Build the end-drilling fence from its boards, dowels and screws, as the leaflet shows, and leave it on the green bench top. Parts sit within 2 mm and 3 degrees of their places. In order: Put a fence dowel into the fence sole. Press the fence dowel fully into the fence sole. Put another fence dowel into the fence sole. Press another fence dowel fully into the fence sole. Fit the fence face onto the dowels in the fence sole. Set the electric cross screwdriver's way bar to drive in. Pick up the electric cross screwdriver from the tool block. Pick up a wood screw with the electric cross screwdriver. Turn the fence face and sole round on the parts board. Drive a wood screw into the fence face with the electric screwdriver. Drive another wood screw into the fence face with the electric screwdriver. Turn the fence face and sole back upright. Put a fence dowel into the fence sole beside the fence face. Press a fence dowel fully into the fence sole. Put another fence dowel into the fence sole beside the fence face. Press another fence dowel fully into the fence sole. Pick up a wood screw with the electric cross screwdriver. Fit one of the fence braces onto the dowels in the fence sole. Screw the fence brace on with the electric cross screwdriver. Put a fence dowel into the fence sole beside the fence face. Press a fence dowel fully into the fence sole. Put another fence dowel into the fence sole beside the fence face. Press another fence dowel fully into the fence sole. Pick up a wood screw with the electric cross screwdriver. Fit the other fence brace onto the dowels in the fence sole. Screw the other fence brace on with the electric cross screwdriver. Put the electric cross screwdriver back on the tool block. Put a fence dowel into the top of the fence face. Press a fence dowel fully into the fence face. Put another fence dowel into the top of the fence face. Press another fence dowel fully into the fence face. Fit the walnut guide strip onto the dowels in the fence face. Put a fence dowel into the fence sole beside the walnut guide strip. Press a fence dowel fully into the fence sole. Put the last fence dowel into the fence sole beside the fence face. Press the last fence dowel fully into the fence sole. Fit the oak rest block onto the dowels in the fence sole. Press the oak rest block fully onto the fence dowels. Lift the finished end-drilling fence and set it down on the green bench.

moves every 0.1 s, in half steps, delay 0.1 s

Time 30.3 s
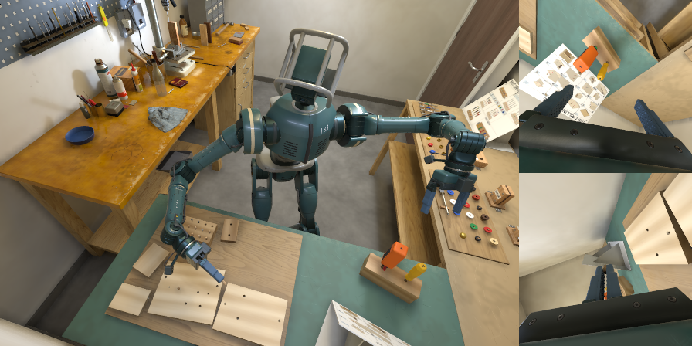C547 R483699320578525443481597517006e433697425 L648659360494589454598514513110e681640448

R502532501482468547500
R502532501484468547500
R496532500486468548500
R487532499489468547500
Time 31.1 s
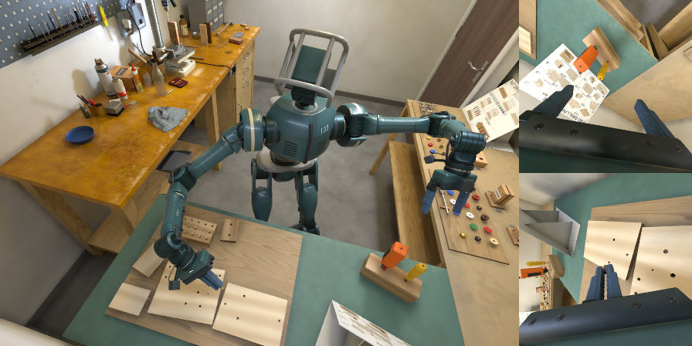C547 R480713320566569472425561474006e437689409 L648659360494589454598514513110e681640448

R468530499497466548500
R464528499499466549500
R458526497501466548500
R454526497505466549500
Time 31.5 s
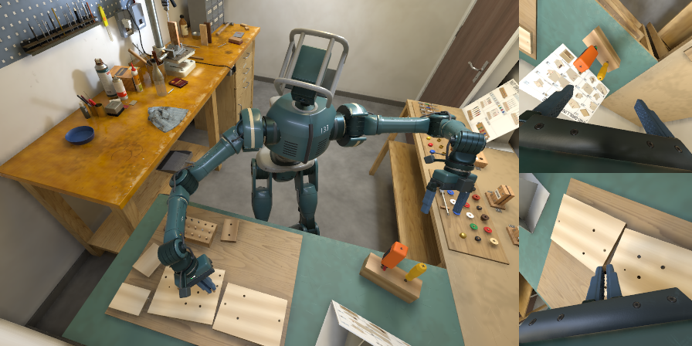C547 R473719320543589484418531452006e441685402 L648659360494589454598514513110e681640448

R451526499509468548500
R453528499510470547500
R460526498507478537500
R473522498505486526500
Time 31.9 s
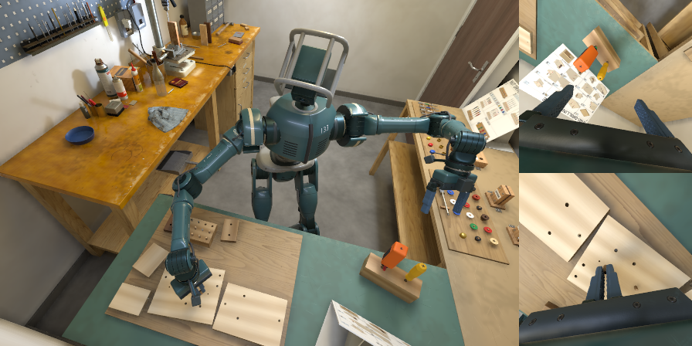C547 R463725319512599497425507434006e446681395 L648659360494589454598514513110e681640448

R485512501504492512500
hold
R500500500
hold
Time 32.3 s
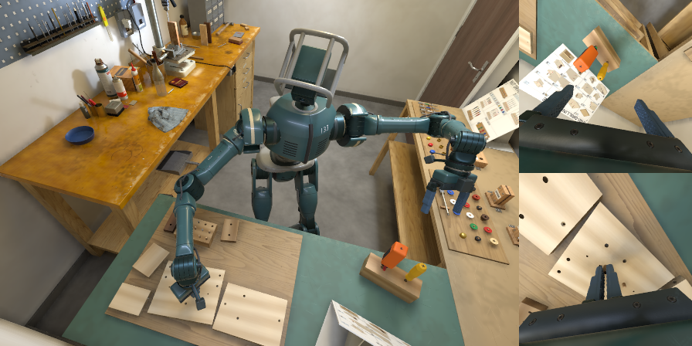C547 R459728319500600500430500429006e447681393 L648659360494589454598514513110e681640448

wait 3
R503504510498492499500
R506508519498482499500
R504510519499484497500
R503510510499492497500
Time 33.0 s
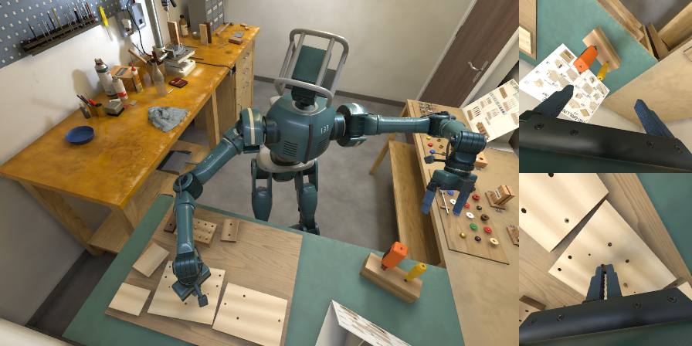C547 R460729321500600499435500424006e445682395 L648659360494589454598514513110e681640448

hold
R499502502500498500500
hold
R500500500
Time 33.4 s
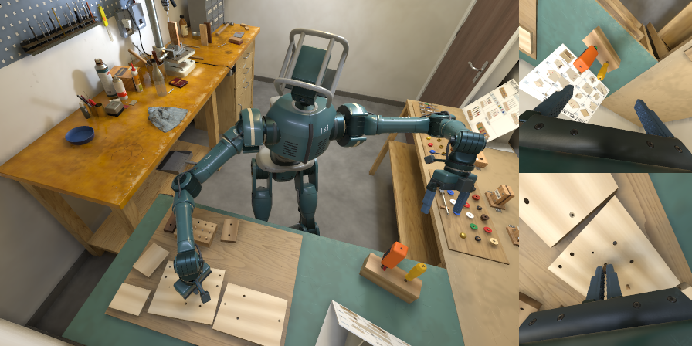C547 R460731322501600499438500422006e444682397 L648659360494589454598514513110e681640448

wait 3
R500502500
R500506500
R500510500
R500514500
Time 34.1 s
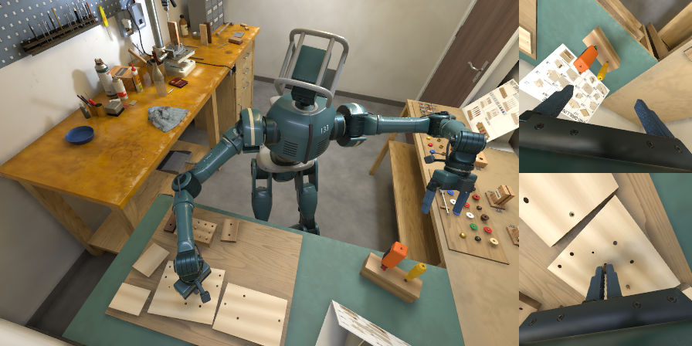C547 R460731322501600499438500422006e444683397 L648659360494589454598514513110e681640448

R500514500
R500514500
R500512500
R499512502
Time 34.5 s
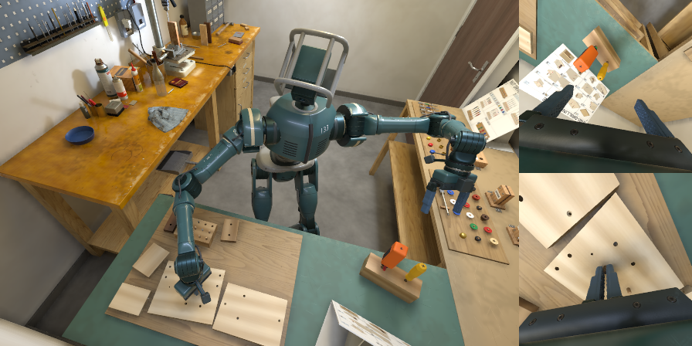C547 R460733322502600498438500422006e444683397 L648659360494589454598514513110e681640448

hold
R497510501
hold
hold
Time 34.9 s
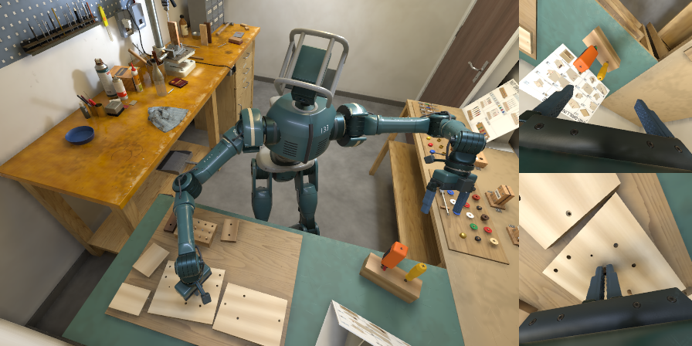C547 R460734322502600499438500422006e444684397 L648659360494589454598514513110e681640448

R500500500502500501514
R501500498
R501494498500500500500
R500488500
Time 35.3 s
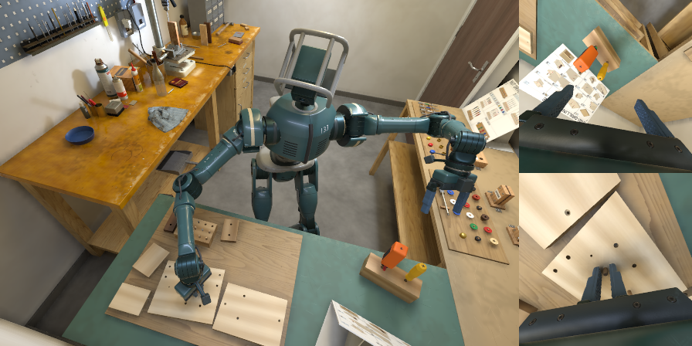C547 R460735322501600500438501422020e445684397 L648659360494589454598514513110e681640448

R498478499
R497474497
R494478493
R489488489
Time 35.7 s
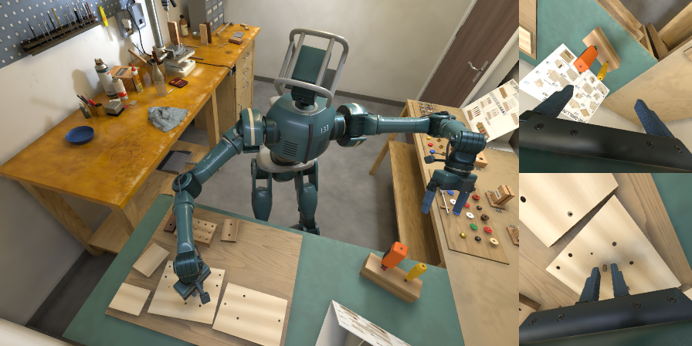C547 R460731322501600499438500422020e445682396 L648659360494589454598514513110e681640448

R490502488
R493512489
R496520494
R498526499
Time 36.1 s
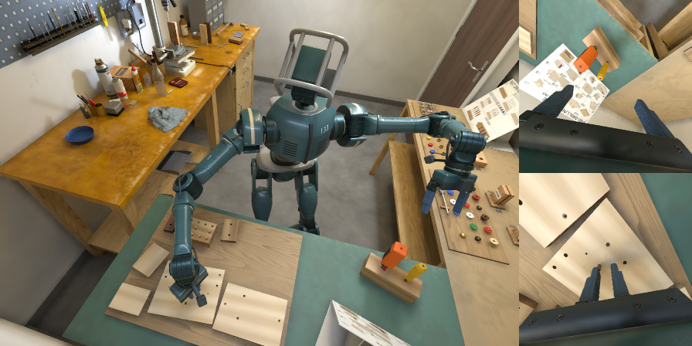C547 R458731320502600499438501422020e446682395 L648659360494589454598514513110e681640448

R500528500
R499534502
R499532502
R497530501
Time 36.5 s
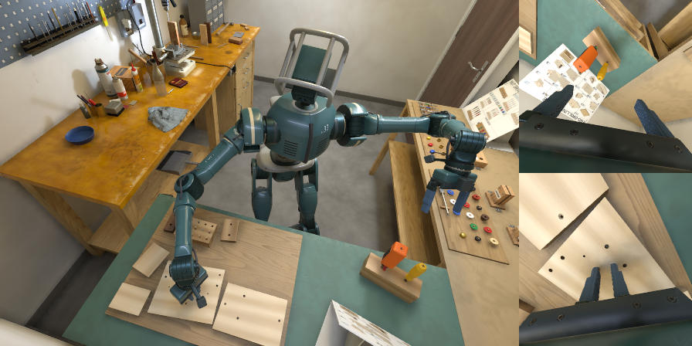C547 R458733320502600499438500422020e447682394 L649659361494589454598514513110e681640448

hold
hold
hold
hold
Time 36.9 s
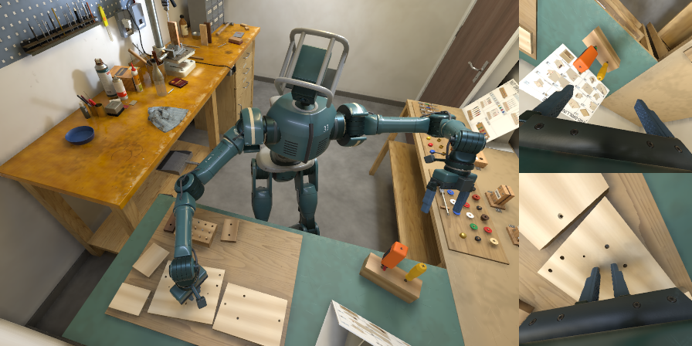C547 R458733320502600499438501422020e447683394 L649659361494589454598514513110e681640448

hold
hold
hold
hold
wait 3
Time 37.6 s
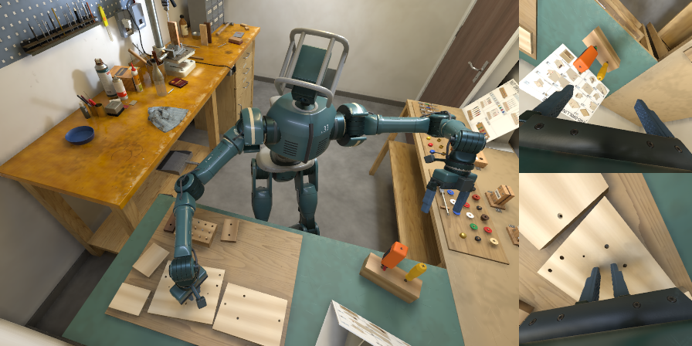C547 R458733319502600499438501422020e447683394 L649659361494589454598514513110e681640448

hold
hold
hold
hold
hold
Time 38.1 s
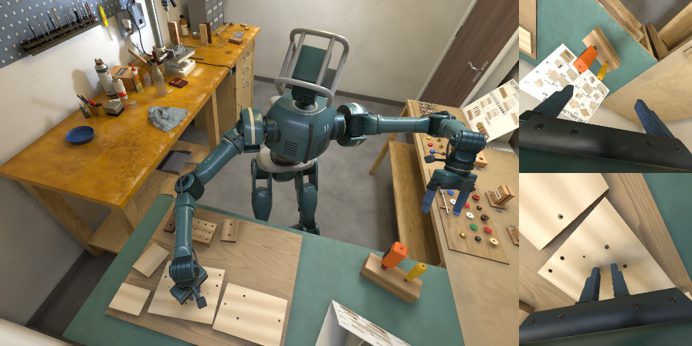C547 R458733320502600499438501422020e447683394 L649659361494589454598514513110e681640448

hold
hold
hold
hold
hold
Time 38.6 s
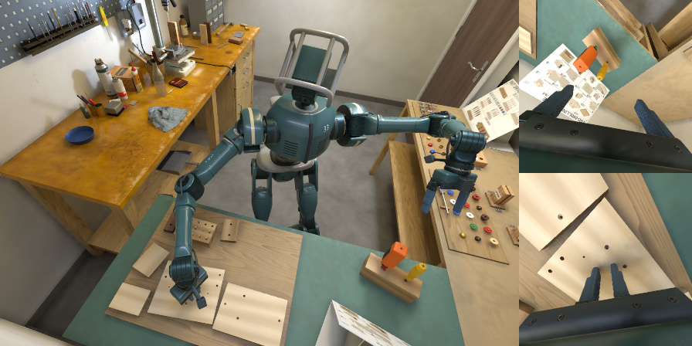C547 R458733319502600499438501422020e447683394 L649659361494589454598514513110e681640448

hold
hold
hold
hold
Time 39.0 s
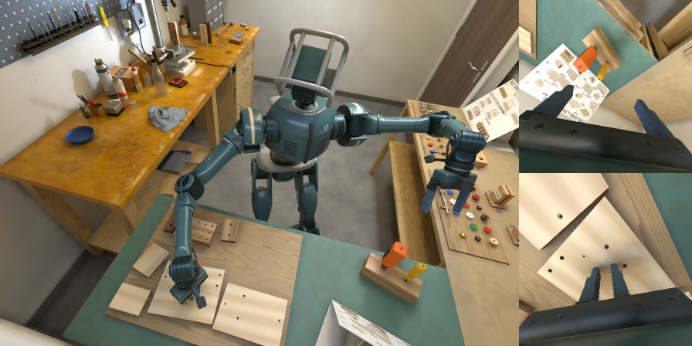C547 R458733319502600499438501422020e447683394 L649659361494589454598514513110e681640448

hold
hold
hold
hold
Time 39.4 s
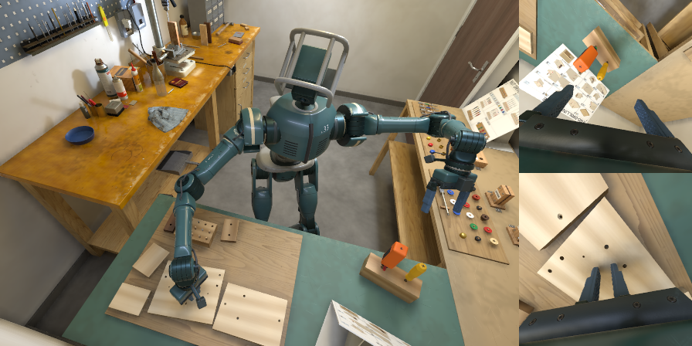C547 R458733319502600499438501422020e447683394 L649659361494589454598514513110e681640448

hold
R497524501
R497508503
R497488503
R497466501
R500450500
